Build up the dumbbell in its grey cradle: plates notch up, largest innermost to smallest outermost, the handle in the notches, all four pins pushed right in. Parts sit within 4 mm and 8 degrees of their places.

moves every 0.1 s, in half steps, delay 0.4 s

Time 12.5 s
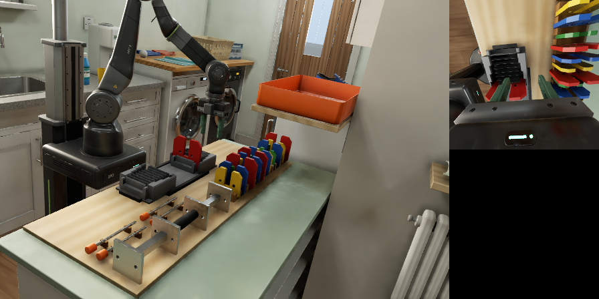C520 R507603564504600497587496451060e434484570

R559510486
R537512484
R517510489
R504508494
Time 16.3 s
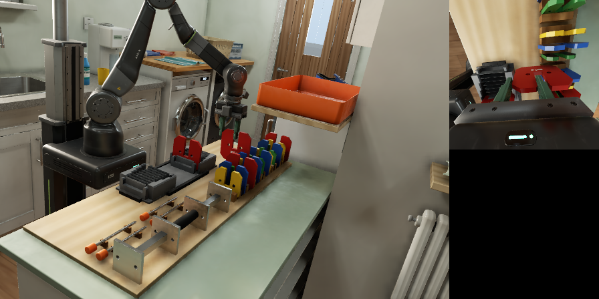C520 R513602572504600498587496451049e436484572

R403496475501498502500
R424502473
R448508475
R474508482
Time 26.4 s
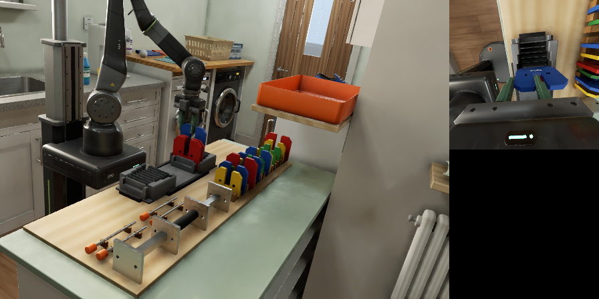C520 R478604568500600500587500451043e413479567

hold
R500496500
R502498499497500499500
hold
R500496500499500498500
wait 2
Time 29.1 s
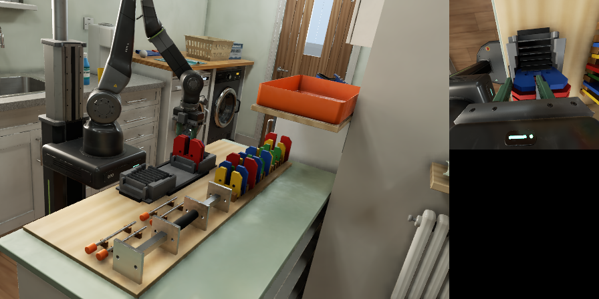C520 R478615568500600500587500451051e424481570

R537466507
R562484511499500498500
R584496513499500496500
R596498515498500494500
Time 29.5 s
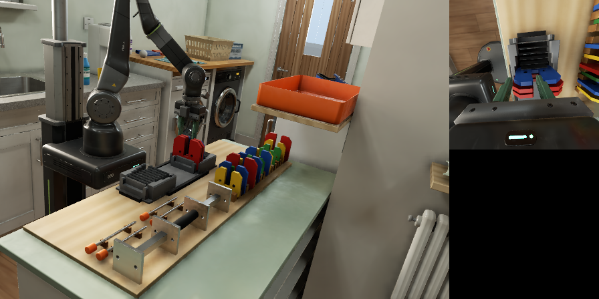C520 R480606568500600500587500451051e417480568

R600500516496500495500
R600500516496500495500
R598500516498500494500
R597498514498500494500
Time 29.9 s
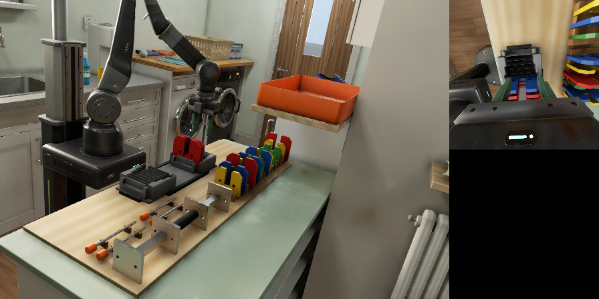C520 R497604571502600499587497451054e428482571

R599500512498500494500
R595504509498500494500
R580508502
R562510494500500496500
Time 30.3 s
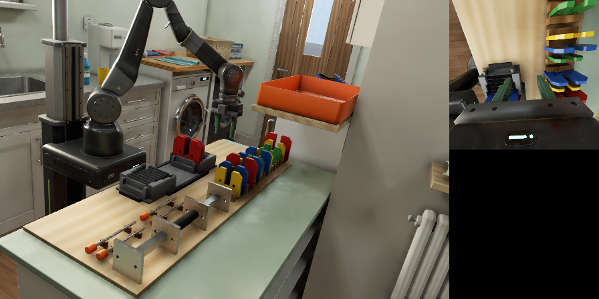C520 R519604575505600496587493451054e444488575

R543514488
R525516486
R512512491
R503506497
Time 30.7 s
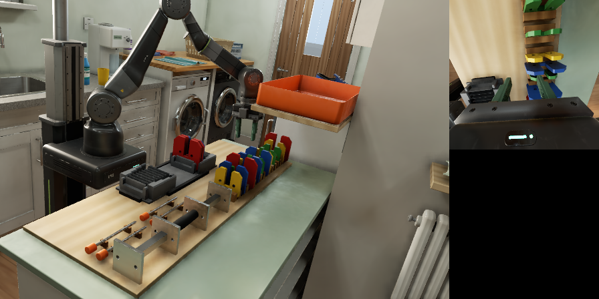C520 R538606575508600495587491451054e457495577

hold
R497500499
hold
hold
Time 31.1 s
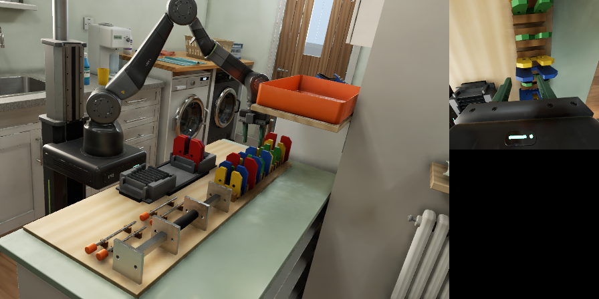C520 R542609574509600495587490451054e461497577

hold
hold
R495498498
R493496498
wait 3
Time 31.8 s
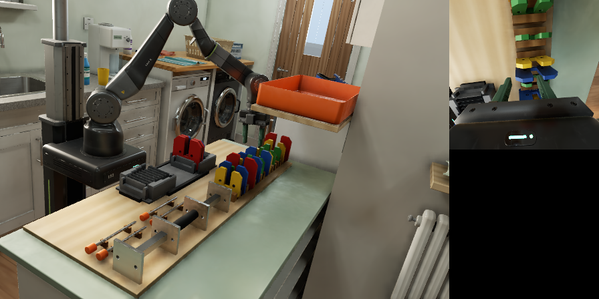C520 R542609573509600495587490451054e461497577

R499510498498498501500
R501522497
R504532499
R501534497
R499530498
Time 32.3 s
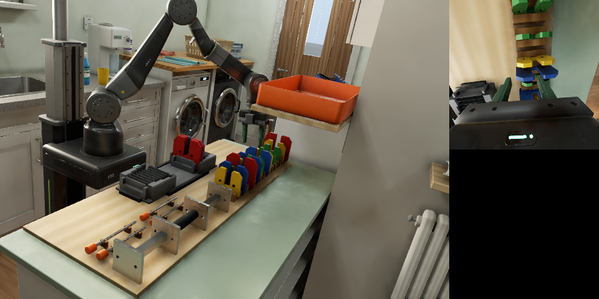C520 R542609573509600495587490451054e462498577

R497522499501500497480
R490512502
R485502506
R487496505
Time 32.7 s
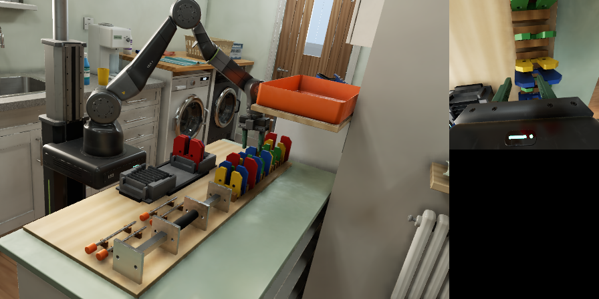C520 R543617573508600495587490452054e466501578

hold
hold
hold
hold
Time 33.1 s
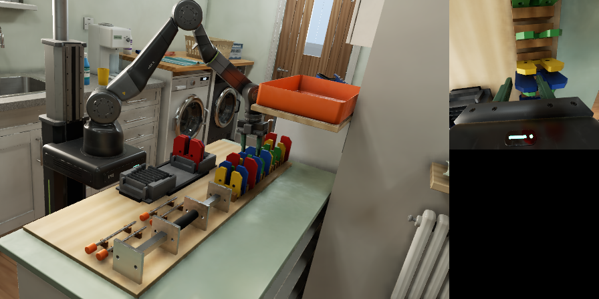C520 R541619574509599495587490452043e465500578

R489484504
R480468510
R464446518500500500500
R444436528
R431430533501500502500
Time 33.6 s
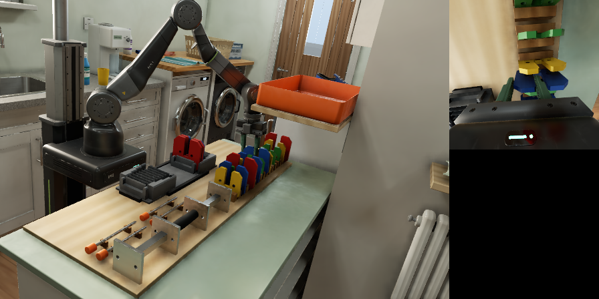C520 R540619574508600495587491452043e465500578

R419438529501500504500
R410456511501500504500
R402474495503500503500
R397486483503500503500
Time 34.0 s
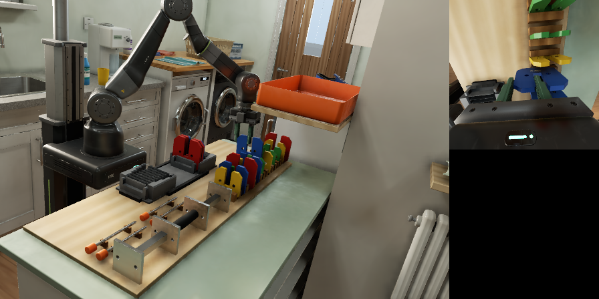C520 R529607580506600496587492451043e452492578

R396492475501500504500
R398496473501500504500
R399496472501500504500
R406498472
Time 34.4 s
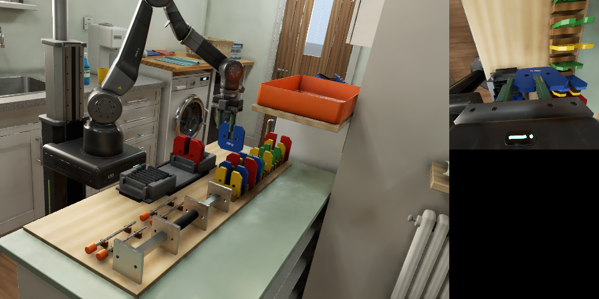C520 R508601581503600499587497451043e434484575

R421502472
R450508476500500500500
R477512483
R493506492
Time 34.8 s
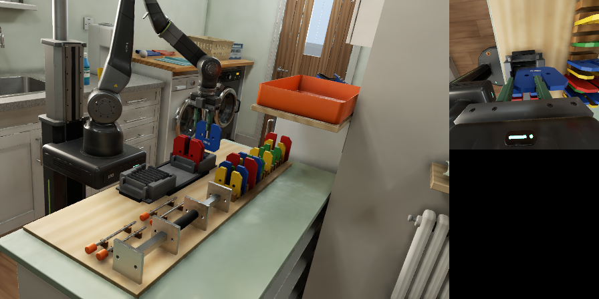C520 R487601575500600500587500451043e418480570

hold
R499494498
hold
hold
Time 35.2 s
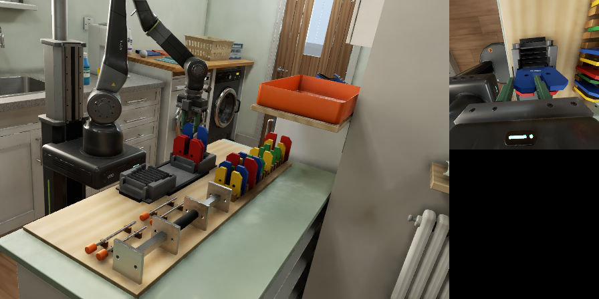C520 R479604572500600500587501451043e415479568

hold
R502498499
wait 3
R499502496497500497500
R499510496
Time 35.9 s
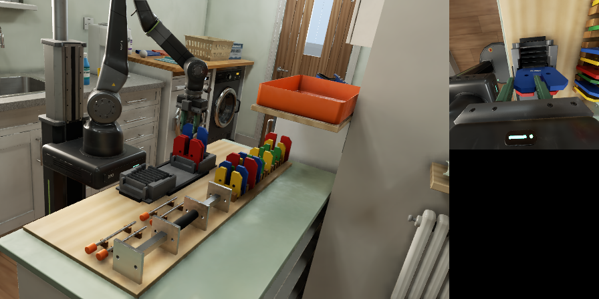C520 R480604571500600500587501451043e415480568

R499516498
R499520498499502498500
R497526499
R497530499
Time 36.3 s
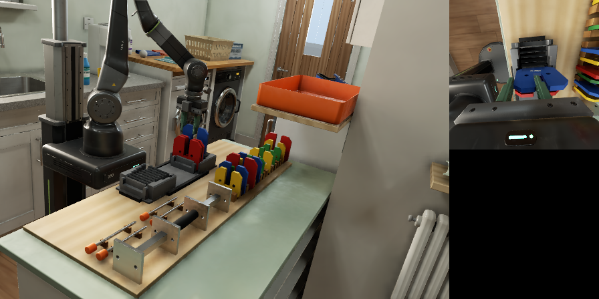C520 R480606571500600499587499451043e416480569

R499526498
R499522498500500500510
R499510498500500500508
R499500498
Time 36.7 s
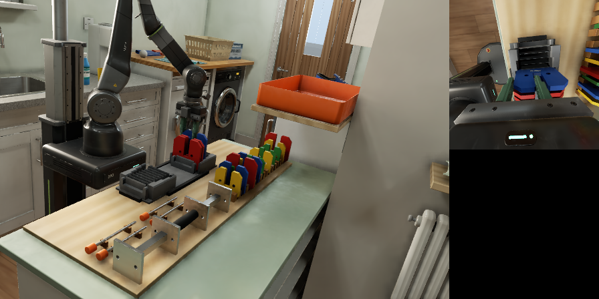C520 R480613571501600499587499451043e423481571

hold
hold
hold
hold
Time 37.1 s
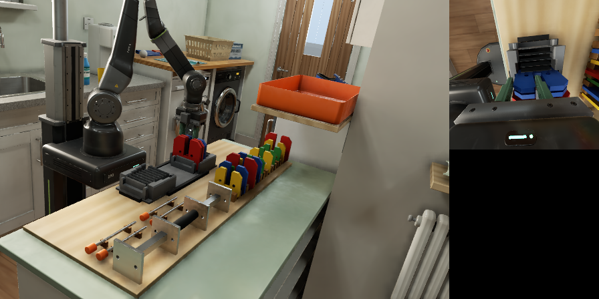C520 R480616571500600500587500450053e426482572

hold
R500482500
R501464504
R507458508
R520462514500500500497
R544476526
